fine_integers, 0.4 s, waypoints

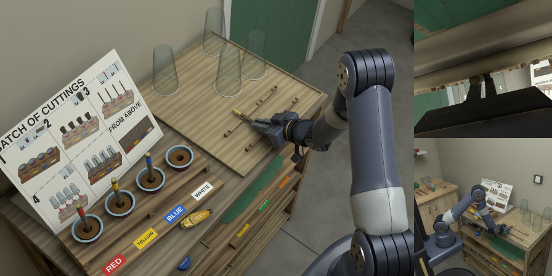R 565 -209 23, 87 8 -48, -9 100 0, 11. Base. Camera 29 550 1139, 43 -44 -79, -71 -71 1
56480,-20864,2339,-897,20680,524,1120,0,0,0

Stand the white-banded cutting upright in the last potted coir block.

60275,-25119,6228,4775,21664,-312,18,12,-12,-1
